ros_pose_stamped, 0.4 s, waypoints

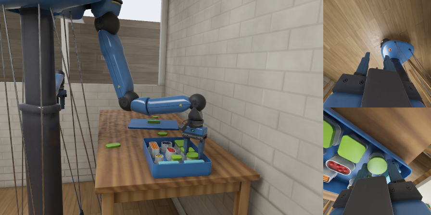R 114 -653 57, -1 0 -100, -13 -99 0, 56. L 329 399 108, 0 0 -100, 0 -100 0, 42. Base. Camera -833 -949 434, 89 43 -18, 44 -90 4
right_pose: {position: {x: 0.1142, y: -0.6527, z: 0.0569}, orientation: {x: -0.998, y: 0.063, z: 0.004, w: 0.001}}
right_gripper: {position: 0.0563}
left_pose: {position: {x: 0.3292, y: 0.3993, z: 0.1077}, orientation: {x: 1.000, y: -0.001, z: -0.002, w: 0.000}}
left_gripper: {position: 0.0423}
base: {forward: 0.0000, left: 0.0000, turn_left: 0.000}

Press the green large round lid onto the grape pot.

right_pose: {position: {x: 0.1142, y: -0.6514, z: 0.0428}, orientation: {x: -0.998, y: 0.063, z: 0.003, w: 0.000}}
right_gripper: {position: 0.0463}
left_pose: {position: {x: 0.3292, y: 0.3994, z: 0.1077}, orientation: {x: 1.000, y: -0.001, z: -0.002, w: 0.000}}
base: {forward: 0.0000, left: -0.0001, turn_left: 0.000}
